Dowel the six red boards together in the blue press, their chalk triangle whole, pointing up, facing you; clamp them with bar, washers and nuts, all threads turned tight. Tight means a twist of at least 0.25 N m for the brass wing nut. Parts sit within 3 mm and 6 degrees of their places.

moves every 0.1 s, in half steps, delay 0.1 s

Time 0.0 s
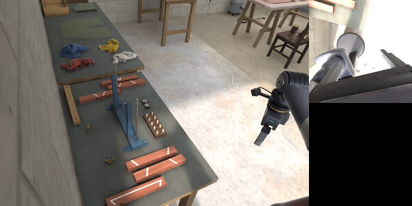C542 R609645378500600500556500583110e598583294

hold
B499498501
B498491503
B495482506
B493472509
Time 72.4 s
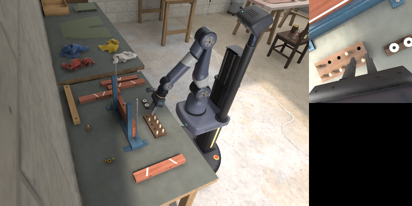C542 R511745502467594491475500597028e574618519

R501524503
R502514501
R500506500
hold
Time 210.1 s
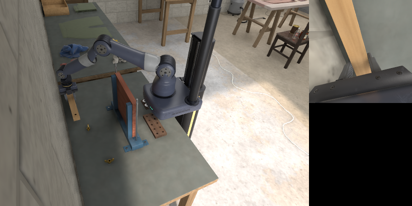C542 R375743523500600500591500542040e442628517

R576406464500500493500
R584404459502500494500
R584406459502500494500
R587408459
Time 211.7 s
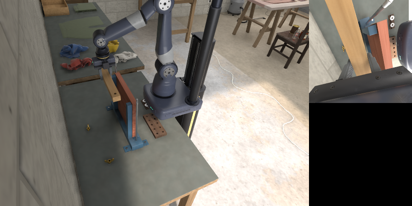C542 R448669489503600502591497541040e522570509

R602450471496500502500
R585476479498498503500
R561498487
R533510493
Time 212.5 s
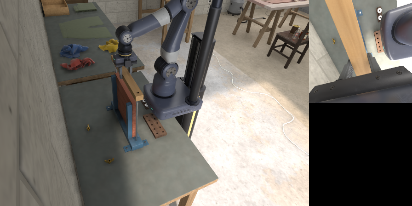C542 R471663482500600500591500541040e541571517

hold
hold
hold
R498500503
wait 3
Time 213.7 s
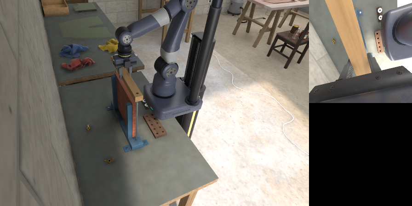C542 R470665482500600500591500541040e540570517

R499510502
R500508500
R500508500
R499508502
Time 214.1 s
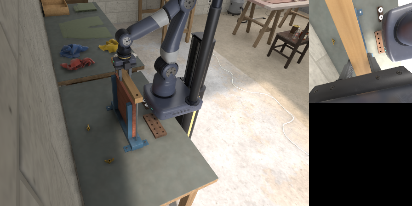C542 R470667482500600500591500541040e539570516

R499508502
R500508500
R500506500
R499504502
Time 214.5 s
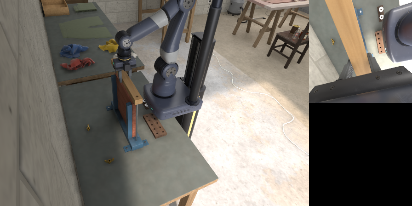C542 R470669482500600500591500541040e537570515

hold
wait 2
R502498501
R502502501
R502506501
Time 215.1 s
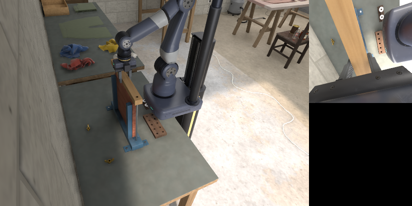C542 R470670482500600500591500541040e537570515

R499508502
R499510502
R500510500
R502508501
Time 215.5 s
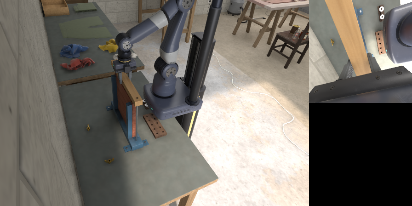C542 R470672483500600500591500541040e536570515

R501508503
R499510502
R500510500
R500508500
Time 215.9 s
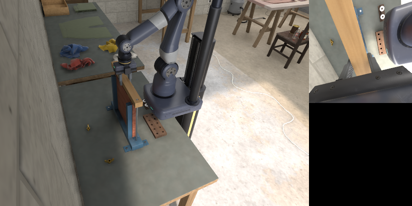C542 R470675483500600500591500541040e534570514

R499508502
R499510502
R500510500
R500508500
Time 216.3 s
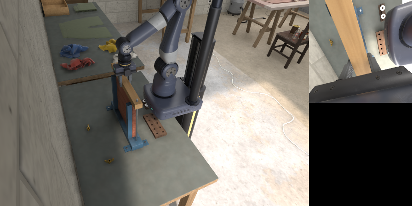C542 R470677483500600500591500541040e533570513

R502506501
R501504503
hold
hold
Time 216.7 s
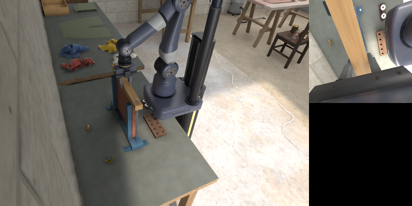C542 R470679483500600500591500541040e532570513

R500502500500498500516
hold
hold
hold
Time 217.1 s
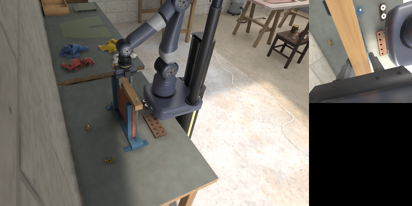C542 R470679482500600500591500542056e532570513

R499498502
R499486502
R499470502
R502450501
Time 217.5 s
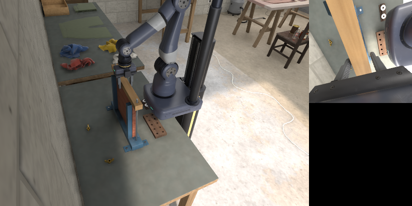C542 R470677483500600500591500542056e534570514

R502438501
R500444500
R499462502
R499482502
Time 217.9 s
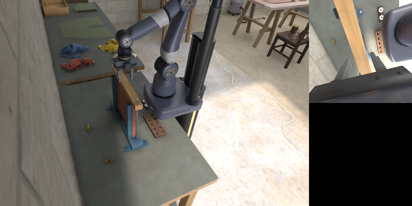C542 R470665482500600500591500542056e540571517

R499494502
hold
hold
R500500500 B497503500
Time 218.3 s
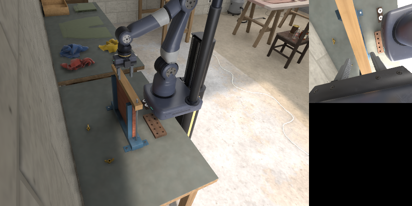C542 R470664483500600500591500542056e540571517

B490510500
B479519500
B468528501
B461535501
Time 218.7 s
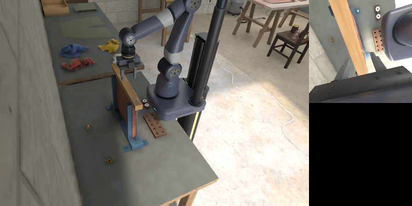C542 R480664479501600500591500542056e551571513

B457540501
B458539501
B461536501
B467530500
